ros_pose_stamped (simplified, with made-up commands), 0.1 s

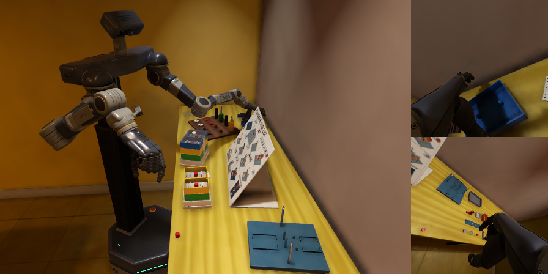R 547 -504 337, 3 -24 -97, 99 14 -1, 39, tips 15 9 124, 15 84 125, 6 43 74, -10 40 66, -22 39 60. L 532 596 67, 9 10 -99, -67 -73 -13, 96, tips 14 34 109, 20 -128 108, 3 -128 110, -13 -121 111, -31 -114 94. Base. Camera 998 -1000 795, -41 79 -46, 89 45 -2
right_pose: {position: {x: 0.5469, y: -0.5039, z: 0.3366}, orientation: {x: 0.651, y: 0.749, z: -0.082, w: 0.089}}
right_gripper: {position: 0.0393}
right_thumb: {thumb_x: 0.0151, thumb_y: 0.0094, thumb_z: 0.1244}
right_index: {index_x: 0.0151, index_y: 0.0839, index_z: 0.1252}
right_middle: {middle_x: 0.0064, middle_y: 0.0435, middle_z: 0.0742}
right_ring: {ring_x: -0.0101, ring_y: 0.0404, ring_z: 0.0661}
right_little: {little_x: -0.0217, little_y: 0.0388, little_z: 0.0596}
left_pose: {position: {x: 0.5319, y: 0.5955, z: 0.0671}, orientation: {x: -0.929, y: 0.363, z: -0.023, w: 0.061}}
left_gripper: {position: 0.0960}
left_thumb: {thumb_x: 0.0138, thumb_y: 0.0342, thumb_z: 0.1092}
left_index: {index_x: 0.0199, index_y: -0.1283, index_z: 0.1082}
left_middle: {middle_x: 0.0032, middle_y: -0.1280, middle_z: 0.1095}
left_ring: {ring_x: -0.0129, ring_y: -0.1206, ring_z: 0.1105}
left_little: {little_x: -0.0311, little_y: -0.1139, little_z: 0.0944}
base: {forward: 0.0000, left: 0.0000, turn_left: 0.000}

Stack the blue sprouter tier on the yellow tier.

right_pose: {position: {x: 0.5469, y: -0.5041, z: 0.3365}, orientation: {x: 0.651, y: 0.749, z: -0.082, w: 0.089}}
right_gripper: {position: 0.0391}
right_thumb: {thumb_x: 0.0148, thumb_y: 0.0089, thumb_z: 0.1245}
right_index: {index_x: 0.0152, index_y: 0.0833, index_z: 0.1252}
right_middle: {middle_x: 0.0065, middle_y: 0.0435, middle_z: 0.0743}
right_ring: {ring_x: -0.0102, ring_y: 0.0405, ring_z: 0.0662}
right_little: {little_x: -0.0215, little_y: 0.0388, little_z: 0.0596}
left_pose: {position: {x: 0.5320, y: 0.5955, z: 0.0672}, orientation: {x: -0.929, y: 0.363, z: -0.024, w: 0.061}}
left_thumb: {thumb_x: 0.0150, thumb_y: 0.0345, thumb_z: 0.1084}
left_index: {index_x: 0.0210, index_y: -0.1271, index_z: 0.1091}
left_middle: {middle_x: 0.0042, middle_y: -0.1275, middle_z: 0.1107}
left_ring: {ring_x: -0.0125, ring_y: -0.1266, ring_z: 0.1079}
left_little: {little_x: -0.0289, little_y: -0.1191, little_z: 0.0897}
base: {forward: -0.0001, left: -0.0003, turn_left: 0.000}
